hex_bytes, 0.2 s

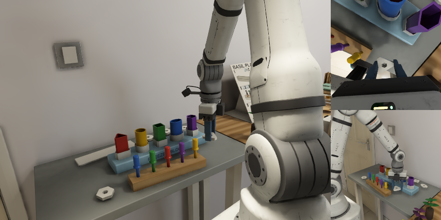R 137 327 710, 0 100 1, 44 -1 90, 43. Base. Camera 409, -2 31 95, 100 6 0

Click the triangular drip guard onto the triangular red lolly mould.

96F70E6708128019C5AFE800800800
